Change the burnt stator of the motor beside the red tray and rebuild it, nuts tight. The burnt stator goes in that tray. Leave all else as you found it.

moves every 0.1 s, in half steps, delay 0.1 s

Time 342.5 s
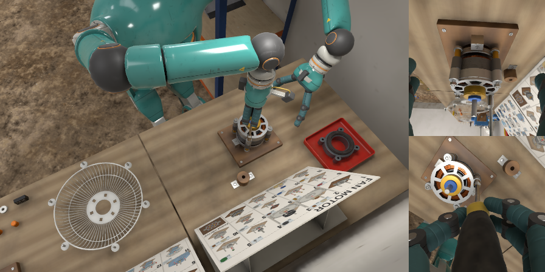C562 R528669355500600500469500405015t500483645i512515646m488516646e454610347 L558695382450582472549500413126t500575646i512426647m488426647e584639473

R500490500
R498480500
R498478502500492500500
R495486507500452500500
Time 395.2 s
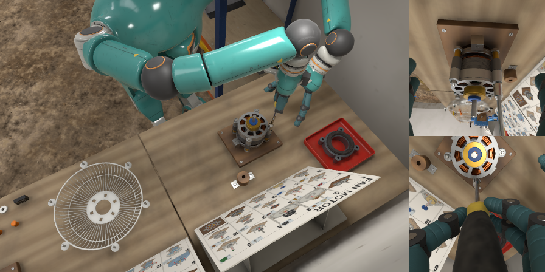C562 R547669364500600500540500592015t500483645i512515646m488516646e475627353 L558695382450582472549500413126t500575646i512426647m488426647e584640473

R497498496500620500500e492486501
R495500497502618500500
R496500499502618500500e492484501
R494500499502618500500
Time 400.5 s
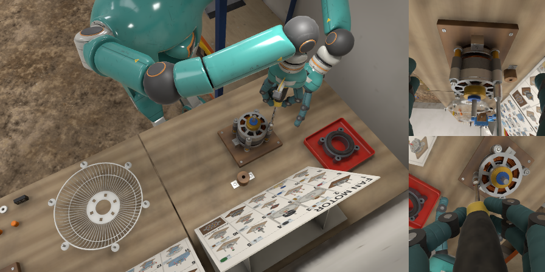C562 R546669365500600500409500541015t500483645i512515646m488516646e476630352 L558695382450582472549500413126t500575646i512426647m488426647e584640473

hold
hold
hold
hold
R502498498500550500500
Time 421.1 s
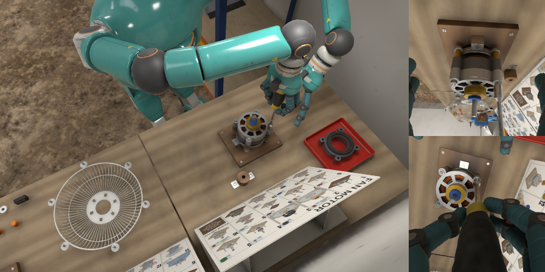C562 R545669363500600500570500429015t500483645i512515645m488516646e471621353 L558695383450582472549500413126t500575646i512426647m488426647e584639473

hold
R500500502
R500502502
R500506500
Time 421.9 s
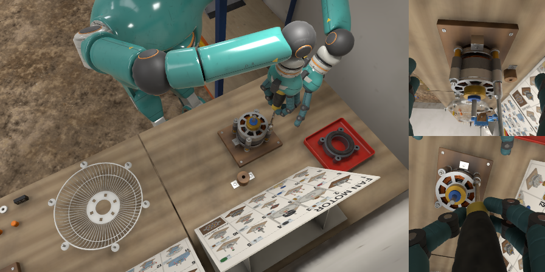C562 R545670363500600500570500429015t500483645i512515645m488516646e472621353 L558695382450582472549500413126t500575646i512426647m488426647e584639473

hold
R500500500
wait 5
R498500502500540500500
R496500503500580500500e495484505
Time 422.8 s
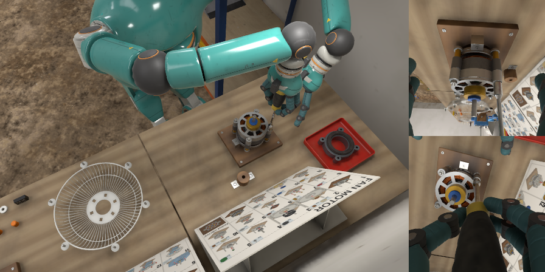C562 R545670363500600500568500426015t500483645i512515645m488516646e472621353 L558695382450582472549500413126t500575646i512426647m488426647e584639473

R497500505500596500500
R499500504500596500500
R499500504500588502500e497488509
R501500504502576502500
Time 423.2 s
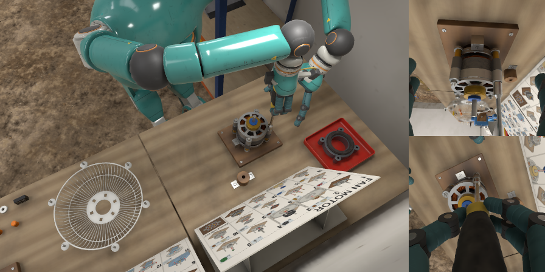C562 R544670364500600500505500400015t500483645i512515645m488516646e471618354 L558695383450582472549500413126t500575646i512426647m488426647e584639473

R501500504500572500500
R501500504500566500500e496486509
R500500502500540500500
R500500500500514500500
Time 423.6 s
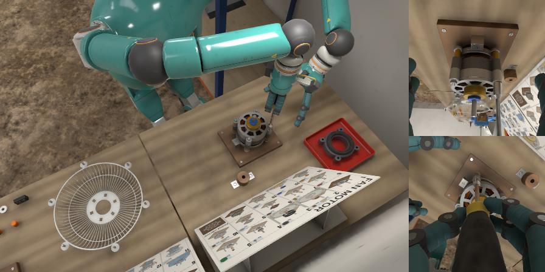C562 R545670365500600500456500410015t500483645i512515645m488516646e470616356 L558695382450582472549500413126t500575646i512426647m488426647e584639473

hold
hold
R500500500500496500500
R498500498500472500500
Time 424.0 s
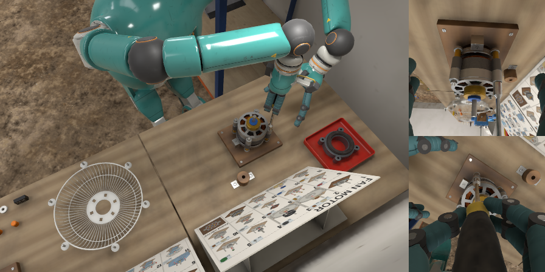C562 R545670365500600500455500411015t500483645i512515645m488516646e470615356 L558695382450582472549500413126t500575646i512426647m488426647e584639473

R498500498500450500500
R500498498500462500500
R500494500
R500492500500496500500
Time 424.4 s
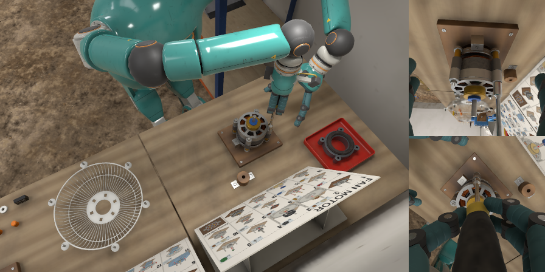C562 R544670364500600500478500402015t500483645i512515645m488516646e470617355 L558695382450582472549500413126t500575646i512426647m488426647e584639473

R500488500
R498480500500500500500
R498472502500494500500
R495480507500454500500
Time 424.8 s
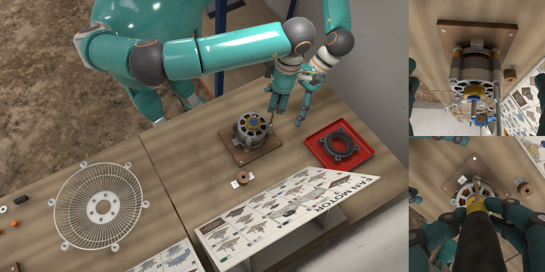C562 R544667364500600500479500402015t500483645i512515645m488516646e470616355 L558695382450582472549500413126t500575646i512426647m488426647e584639473

R494496509500412500500e499504494
R493500507498392500500e497506492
R492498512498388500500e499508492
R491496518500388500500e499510492
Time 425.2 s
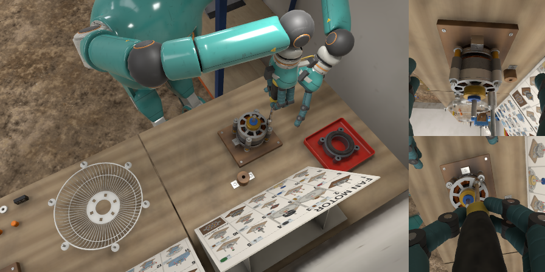C562 R543666366500600500542500409015t500483645i512515645m488516646e470617354 L558695382450582472549500413126t500575646i512426647m488426647e584639473

R490494524500388500500e497508492
R488496526498388500500e499510492
R487494529500388500500e501508494
R483498527500390502500e497508492
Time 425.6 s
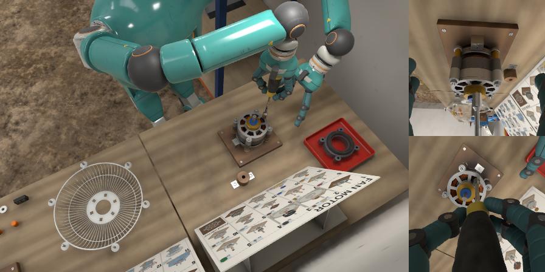C562 R541664372500600500598500481015t500483645i512515645m488516646e470619352 L558695382450582472549500413126t500575646i512426647m488426647e584639473

R478498522500390500500e494510487
R475496517500388500500e491512483
R472498513500388500500e489512482
R471500509500388500500e486514480
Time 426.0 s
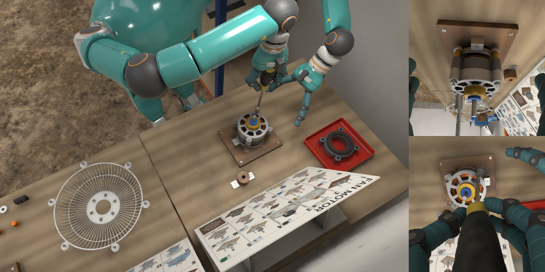C562 R536664376500600500586500551015t500483645i512515645m488516646e468621350 L558695382450582472549500413126t500575646i512426647m488426647e584640473

R470502503500388500500e486518478
R469502495500388500500e484518477
R468502491498388500500e480510479
R467504488498388500500e472500481
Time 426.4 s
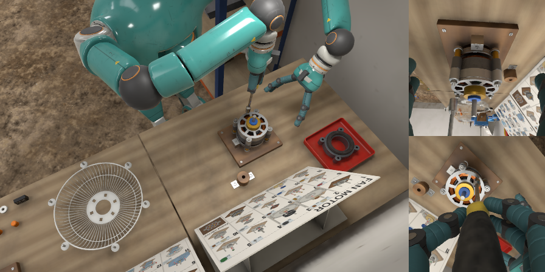C562 R529664376500600500510500600015t500483645i512515645m488516646e463625344 L558695382450582472549500413126t500575646i512426647m488426647e584639473

R470502489500388500500e474504480
R474500492500388500500e479502485
R479502494500388502500e482500489
R481502495498388502500e486508488
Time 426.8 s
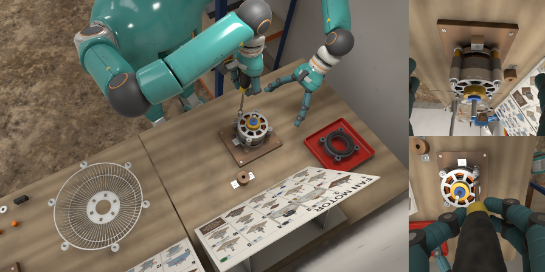C562 R523665374500600501433500574015t500483645i512515645m488516646e458625341 L558695382450582472549500413126t500575646i512426647m488426647e584640473

R481500495498392500500e482498491
R487502496500408500500e484498493
R494498499500426500500e495502497
R498500500500450500500
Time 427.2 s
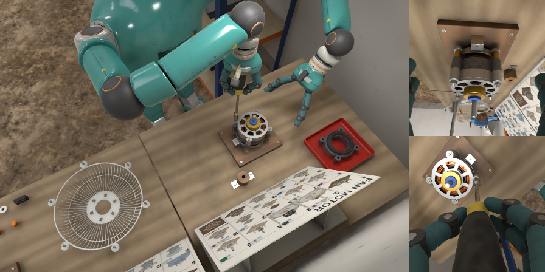C562 R520665373500600500402500520015t500483645i512515645m488516646e456625339 L558695382450582472549500413126t500575646i512426647m488426647e584640473

R500500500500468500500
R500498500500484500500
hold
hold
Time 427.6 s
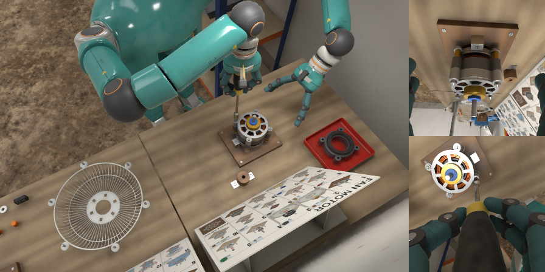C562 R520665373500600500400500499015t500483645i512515645m488516646e456626339 L558695382450582472549500413126t500575646i512426647m488426647e584640473

hold
R500500500500500500500
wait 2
R502506498
R502514498
R502514500
R500508500
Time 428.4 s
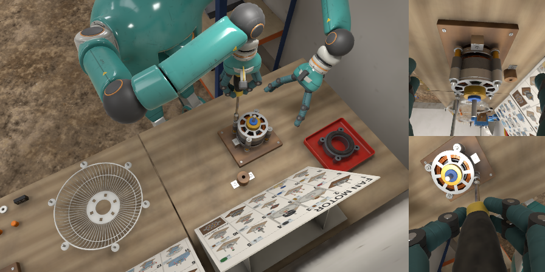C562 R520667373500600500400500499015t500483645i512515645m488516646e457627338 L558695383450582472549500413126t500575646i512426647m488426647e584640473

R500506500
R500506500
R500506500
hold
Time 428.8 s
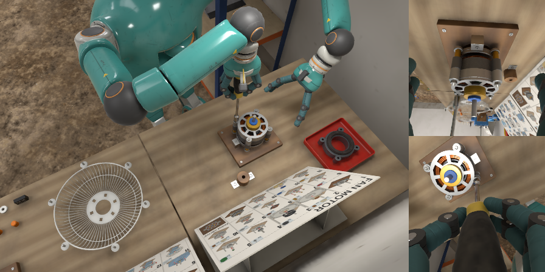C562 R520669373500600500400500499015t500483645i512515645m488516646e457628338 L558695383450582472549500413126t500575646i512426647m488426647e584640473

hold
hold
hold
R502500500500546500500e494486503
R504500499500594500500
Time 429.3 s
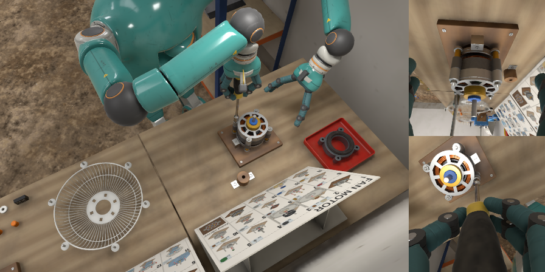C562 R520669373500600500400500503015t500483645i512515645m488516646e457628338 L558695382450582472549500413126t500575646i512426647m488426647e584640473

R506498499500612500500
R506498497500612500500e491478506
R504498497500612500500
R503498495500614500500e491476508
